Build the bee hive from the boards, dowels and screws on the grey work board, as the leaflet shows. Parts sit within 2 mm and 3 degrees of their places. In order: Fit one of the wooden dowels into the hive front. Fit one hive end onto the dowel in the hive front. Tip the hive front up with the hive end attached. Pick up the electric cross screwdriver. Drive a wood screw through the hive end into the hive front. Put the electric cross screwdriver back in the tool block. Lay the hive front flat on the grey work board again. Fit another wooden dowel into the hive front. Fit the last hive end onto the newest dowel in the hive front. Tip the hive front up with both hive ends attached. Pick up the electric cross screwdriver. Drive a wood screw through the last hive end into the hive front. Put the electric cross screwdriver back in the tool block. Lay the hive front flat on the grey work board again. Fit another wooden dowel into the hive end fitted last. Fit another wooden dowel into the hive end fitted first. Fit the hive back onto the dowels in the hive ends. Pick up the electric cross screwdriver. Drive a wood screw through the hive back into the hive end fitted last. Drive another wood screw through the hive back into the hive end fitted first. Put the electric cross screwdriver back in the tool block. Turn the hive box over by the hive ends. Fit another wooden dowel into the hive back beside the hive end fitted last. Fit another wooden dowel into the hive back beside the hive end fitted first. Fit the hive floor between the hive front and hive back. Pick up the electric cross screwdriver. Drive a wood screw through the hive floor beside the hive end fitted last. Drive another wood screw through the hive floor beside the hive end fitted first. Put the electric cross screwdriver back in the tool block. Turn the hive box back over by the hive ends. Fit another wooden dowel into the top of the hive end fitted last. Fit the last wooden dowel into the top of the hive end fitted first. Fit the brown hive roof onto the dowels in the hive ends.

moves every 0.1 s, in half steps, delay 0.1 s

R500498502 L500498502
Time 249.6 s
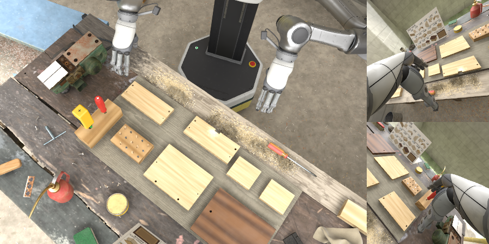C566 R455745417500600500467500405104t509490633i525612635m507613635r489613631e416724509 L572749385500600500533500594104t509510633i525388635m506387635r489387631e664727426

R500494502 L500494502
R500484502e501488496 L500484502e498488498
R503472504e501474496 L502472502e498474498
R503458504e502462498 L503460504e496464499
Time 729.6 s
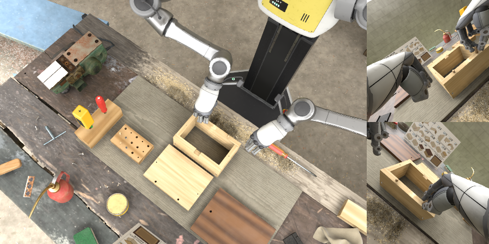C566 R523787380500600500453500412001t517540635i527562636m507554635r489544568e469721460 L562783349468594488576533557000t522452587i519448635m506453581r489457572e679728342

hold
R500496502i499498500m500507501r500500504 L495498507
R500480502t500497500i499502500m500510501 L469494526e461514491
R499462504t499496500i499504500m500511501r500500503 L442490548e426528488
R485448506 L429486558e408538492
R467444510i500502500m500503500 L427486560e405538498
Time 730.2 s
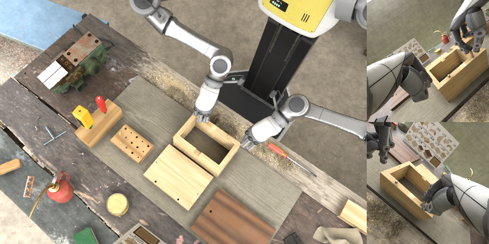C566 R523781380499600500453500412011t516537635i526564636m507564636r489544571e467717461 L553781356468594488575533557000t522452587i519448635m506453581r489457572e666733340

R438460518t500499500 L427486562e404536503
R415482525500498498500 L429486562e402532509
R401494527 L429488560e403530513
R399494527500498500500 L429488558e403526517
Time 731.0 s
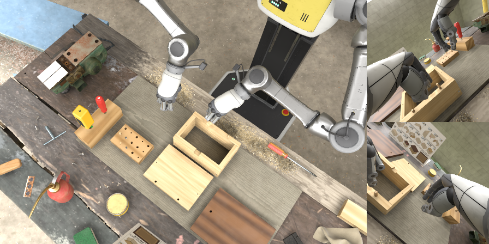C566 R485774389500600500454500411014t516536635i526566636m507566635r489544571e457700491 L524779379468594488576533557000t522452587i519448635m506453581r489457572e630745347

R434494517 L504506499
R463494511
R484496504
hold
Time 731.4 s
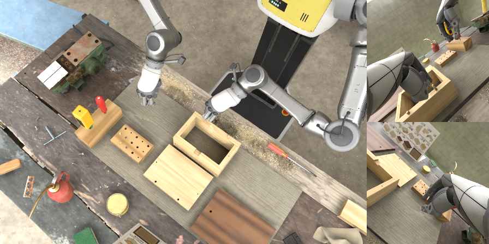C566 R473773392501600500455501411014t516536635i526566636m507566635r489544571e457696496 L524780379468594488576533557000t522452587i519448635m506453581r489457572e631745347

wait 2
R504498501 L502498502
hold
R504498499 L504498499
R506498499
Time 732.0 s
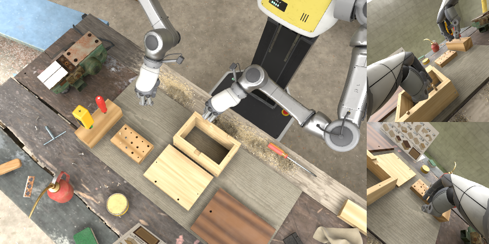C566 R472773393500600500455500411014t516536635i526566636m507566635r489544571e457696497 L524780379468594488576533557000t522452587i519448635m506453581r489457572e631745347

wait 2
R502498502
L504500501
L504508499
L504518499
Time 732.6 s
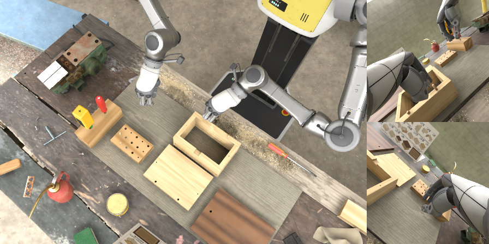C566 R472773393500600500455500411014t516536635i526566636m507566635r489544571e457696497 L524780379468594488576533557000t522452587i519448635m506453581r489457572e631746347

L504522499500500502500
L504520501
L504520501
L502526500e502504502
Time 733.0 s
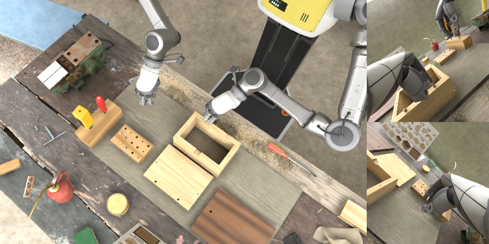C566 R472773393500600500455500411014t516536635i526566636m507566635r489544571e457696497 L524784379467594488575534557000t522452587i519448635m506453581r489457572e633748348

L502530500
L504534499
L504540499
L502544498
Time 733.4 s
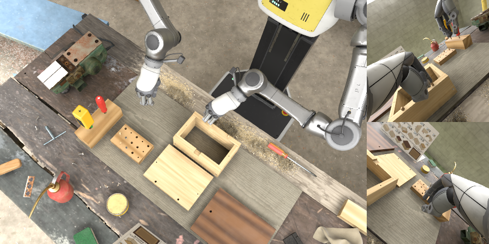C566 R472773393500600500455500411014t516536635i526566636m507566635r489544571e457696497 L524787379466593487575535556000t522452587i518448635m506453581r489457572e633749349

L502546498
L504546499
L504536499
L504524497
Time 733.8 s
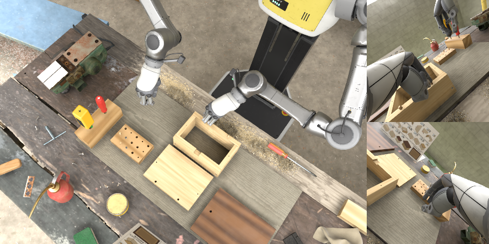C566 R473773393500600500455500411014t516536635i526566636m507566635r489544571e457696496 L524788379465593487575535556000t522452587i518448635m506453581r489457572e634750350

L502498498i500502499e493490493
L505472495e492478485
L524446483e515466474
L543434472e536458467
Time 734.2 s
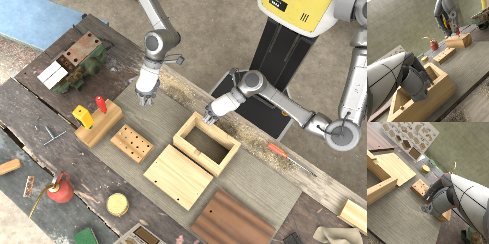C566 R472773392500600500455501411014t516536635i526566636m507566635r489544571e457697497 L524787378468594488575533557000t522452587i519449634m506453581r489457572e633748348

L543452474i500501500e539464473
L530474482
L515488490i500499500
hold
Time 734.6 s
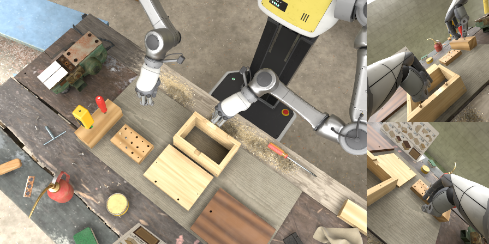C566 R472773393500600500455500411014t516536635i526566636m507566635r489544571e457696497 L532776373467594488575533557000t522452587i519450634m506453581r489457572e641741343

hold
Li500498501
Ri500501500
Rt501508499i501514502m500506502r500500501
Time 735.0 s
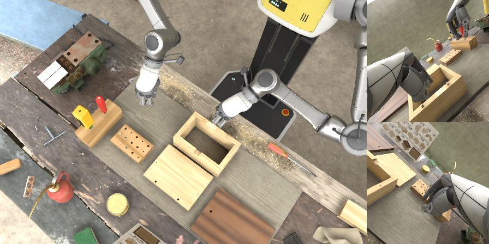C566 R472773392500600500455500411014t516536635i526566636m507566635r489544571e457696497 L532776373468594488575533557000t522453587i519450634m506453581r489457572e641741343

Rt505529494i503546498m500523506r499500519
Rt510552481i503568485m500568498r497525550
Rt512558470i501567472m498581483r493579552
Rt509542472i500542475m498564476r493609515
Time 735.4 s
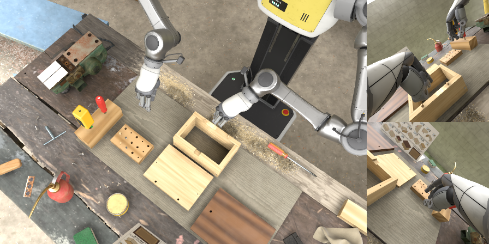C566 R472773392500600500455500411028t523572625i529622630m507612641r488552609e457696497 L532776373468594488575533557000t522452587i519449634m506453581r489457572e641741343

Rt505521483i500520484m498536475r495587484
Rt501504496i500508492m499511491r499530486
Rt499496503i496493507m499495504r500503497
Rt498486502i490460526m499452522r501472516
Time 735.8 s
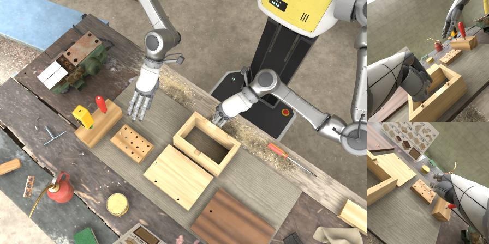C566 R472773392500600500455500411039t530602604i529652608m505661615r482649613e457696497 L532776373468594488575533557000t522452587i519449634m506453581r489457572e641741343

Rt496470495i490424530m500405504r504427511
Rt494455484i495415517m502401463r507401474
Rt495459483i499442503m503437445r506425447
Rt498476484i502465495
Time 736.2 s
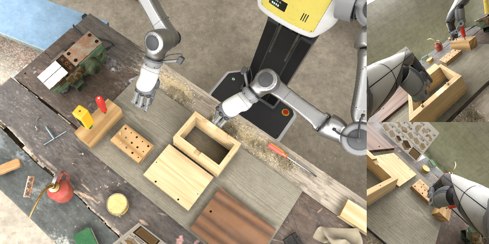C566 R472773392500600500455500411000t524564600i518576639m505555607r487556610e457696497 L532776373468594488575533557000t522452587i519449634m506453581r489457572e641741343

Rt500495491i501486497
Rt500498499i500495499m500499496r500499493
Rt500499498r500500496
Ri500498499m500500499e503528504
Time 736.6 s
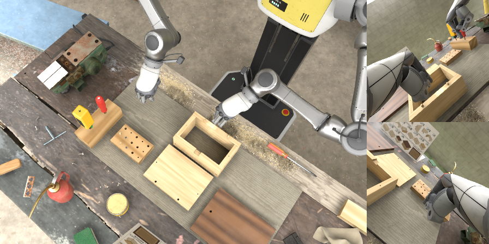C566 R472773392500600500455500411000t523549589i519553635m507547581r489543574e457696497 L532776373468594488575533557000t522452587i519449634m506453581r489457572e641741343

Rt500499498i500499500e506560515
Re510576517
Re516584512
Re520588512
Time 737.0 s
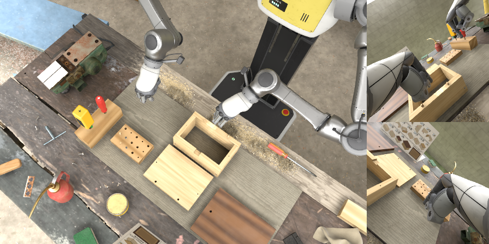C566 R472773392501600500455501411000t523548587i519552635m507547580r489543572e459711501 L532776373468594488575533557000t522452587i519449634m506453581r489457572e641741343

R504500499e525592507
Re531594502
Re538598497
R502498500e545600492
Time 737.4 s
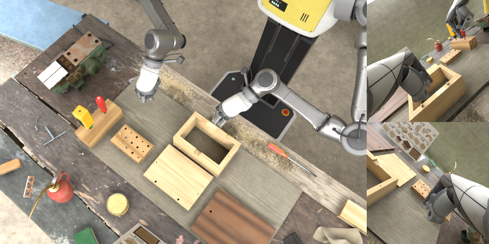C566 R472773392501600500455501411000t523548587i519552635m507547580r489543572e465731502 L532776373468594488575533557000t522452587i519449634m506453581r489457572e641741343

Re553600485
Re560598478
Re567596469
Re566584465
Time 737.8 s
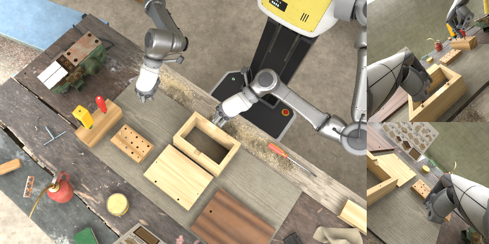C566 R472773393501600500455500411000t523548587i519552635m507547580r489543572e478752499 L532776373468594488575533557000t522452587i519449634m506453581r489457572e641741343

R504498499e541548474
R504498499e515516488
hold
hold
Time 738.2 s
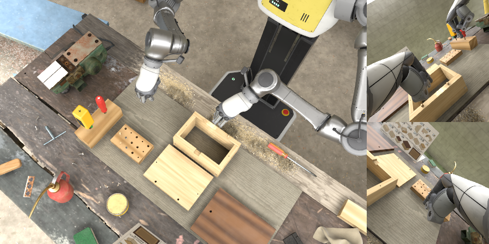C566 R472773393501600500455500411000t523548587i519552635m507547580r489543572e483758496 L532776373468594488575533557000t522452587i519449634m506453581r489457572e641741343

hold
R500510468494514501500 L492510457502496502500
R494524436488528500500 L481520414507492505500e525486491
R494530422486532498500 L478526394509490507500e525486491
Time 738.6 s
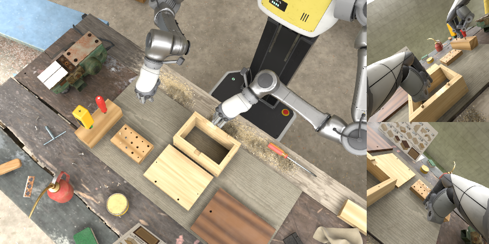C566 R472775388501600497449498414000t523548587i519552635m507547580r489543572e486761490 L531778367467594488574533559000t522452587i519449634m506453581r489457572e643739342

R494528422484534500500 L478524392507488509500e519490493
R494528426484534502500 L478524396507490509500e512494496
R494526426484534500500 L479522398505490509500e506498499
R494526426484534500500 L479524398505488507500e496504503
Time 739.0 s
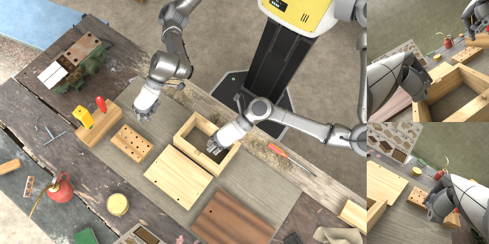C566 R470781373500599488431492428000t523548587i519552635m507547580r489543572e493765480 L526783347464593491568533565000t522452587i519449634m506453581r489457572e646738341

R494528424484534502500 L479524398507488507500e488506504
R496528424484534502500 L479524398507490509500e482508504
R494528424484534500500 L478524396505490509500e476508505
R494528424484534500500e535484425 L479524398505488507500e467510506
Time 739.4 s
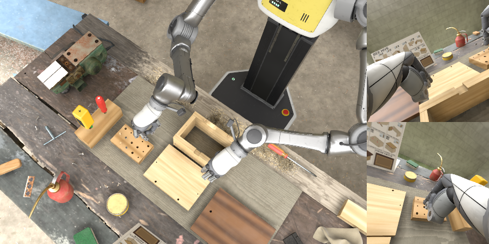C566 R468788354496597477414485452000t523548587i519552635m507547580r489543572e505767461 L520789321459591493561532573000t522452587i519449634m506453581r489457572e643738341

R494530426484534500500e517470427 L479526402505488507500e459514511
R496542436486530502500e506464437 L481536414505490507500
R495550450488522502500e511470446 L485546431505492505500
R497542474492512501500e514484466 L491542463
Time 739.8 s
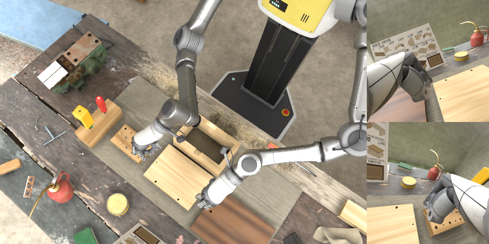C566 R466797338491595470405482474000t523548587i519552635m507547580r489543572e508761448 L515797301456589495554531578000t522452587i519449634m506453581r489457572e634742344

R499526494 L499528490
R501512504498502500500 L503512504
hold
R500498502
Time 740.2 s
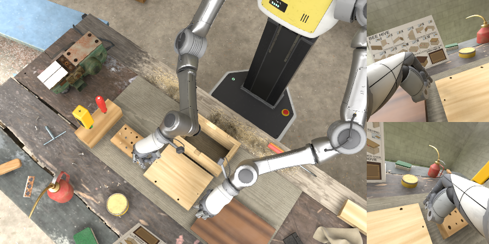C566 R466802336489594468404482478000t523548587i519552635m507547580r489543572e510760446 L514802298455589495553531579000t522452587i519449634m506453581r489457572e633744346

hold
hold
hold
R499496504
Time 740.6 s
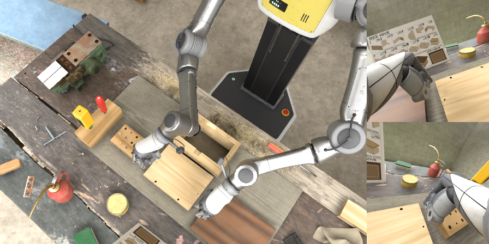C566 R465802336489594468404482478000t523548587i519552635m507547580r489543572e510760446 L514803298455589495552531579000t522452587i519449634m506453581r489457572e632745346

R497496504 L498496502
hold
hold
hold
R501500504498490502500 L501512504498498502500
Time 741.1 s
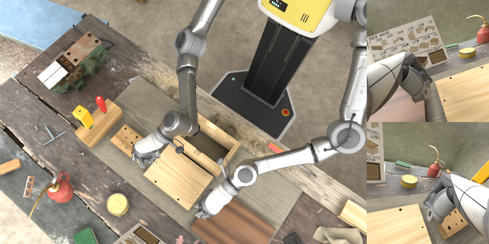C566 R465802336489594468404481478000t523548587i519552635m507547580r489543572e509760446 L514803298455589495552531579000t522452587i519449634m506453581r489457572e632745346

R501504504497480504500 L501526504
R501506504497478504500 L501526504
R499504504497478504500 L500516502
R499506504497476504500 L502514502
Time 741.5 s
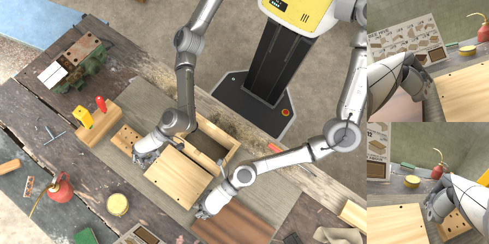C566 R465803336491593465408478466000t523548587i519552635m507547580r489543572e506762452 L514807298454589494552532579000t522452587i519449634m506453581r489457572e631749350

R501506504494476503500 L502514502
R501504504494478503500 L502516502
R501504504497478504500 L501516504
R499504504497478504500
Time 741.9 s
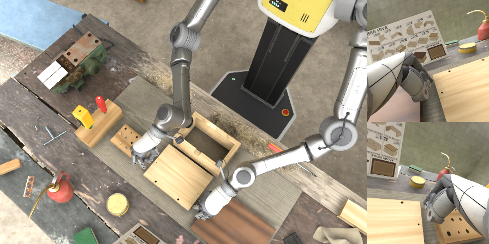C566 R465805336494592461415475453000t523548587i519552635m507547580r489543572e503763456 L514811298454589494552532579000t522452587i519449634m506453581r489457572e630751351

R498504502496476503500
R499504504496476503500e476490513 L502498502
R501504504497480504500
R500508502496488503500
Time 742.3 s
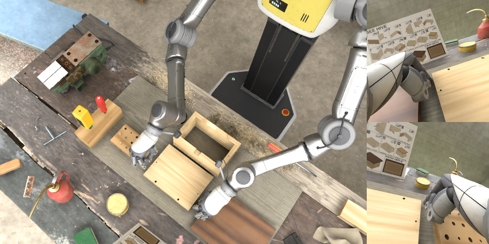C566 R465806336498591459426471440000t523548587i519552635m507547580r489543572e499762460 L514812298454589494551532579000t522452587i519449634m506453581r489457572e629752352

R500510502
R500512502
R500514502
R500516502
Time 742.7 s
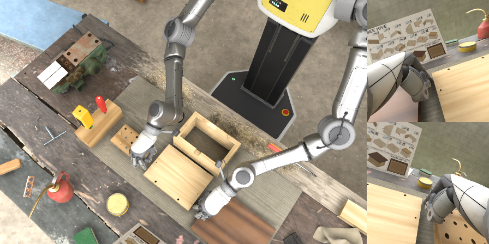C566 R465809336499591458429469436000t523548587i519552635m507547580r489543572e499762461 L514812298454589494551532579000t522452587i519449634m506453581r489457572e629752352

R504514501500500500500 L500498502
R508508499 L495498507
R509500495 L489496511
R511498492 L487496512
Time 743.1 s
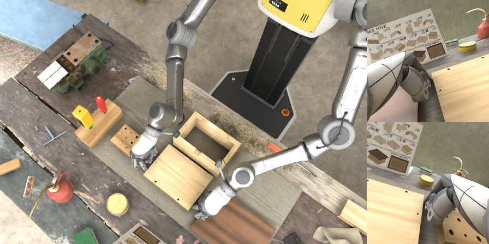C566 R465812336499591458429470436000t523548587i519552635m507547580r489543572e501763460 L513812299454589494551532579000t522452587i519449634m506453581r489457572e628752353

R513498492 L486496514
R515496492 L486496514
R515492492 L486494516i500501500
R515474492e491490493 L488474516
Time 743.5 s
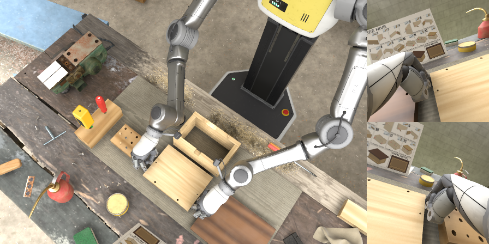C566 R466812336498591458429470437000t523548587i518555636m507547580r489543572e501763459 L512812299455589493551532580000t522452587i518447635m506453581r489457572e628753353

R518448496e478484501 L490448519e507468473
R522428501 L495426523
R525418507i501494498 L500418528
R530418512 L502418534
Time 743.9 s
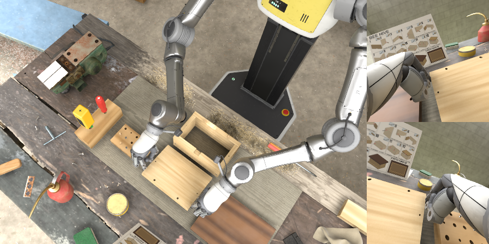C566 R467801337498591458429469437000t523548587i518558636m507547580r489543572e496761463 L513801300455589492550533580000t522452587i518444636m506453581r489457572e634745346

R532422516i502490497 L507422537i501505498e522456469
R535430522i502488496 L510432543i501506498
R538438525e478490517 L512438547i501508497
R542450529i502490497e482494518 L517448550i501509497
